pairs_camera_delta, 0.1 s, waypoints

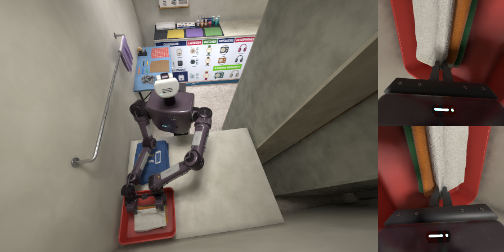R -370 600 963, 8 90 42, 9 41 -91, 8. L -189 579 972, 8 90 42, -9 -42 90, 8. Base. Camera 1212, -2 -52 -85

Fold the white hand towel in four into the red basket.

R: position x=-1 y=-1 z=+7 rotation rx=+0.5 ry=+0.1 rz=+0.5 grip=-4 | L: position x=+1 y=+0 z=+6 rotation rx=+0.3 ry=+0.1 rz=-0.1 grip=-3 | base forward=-1 left=-1 turn_left=+0.0
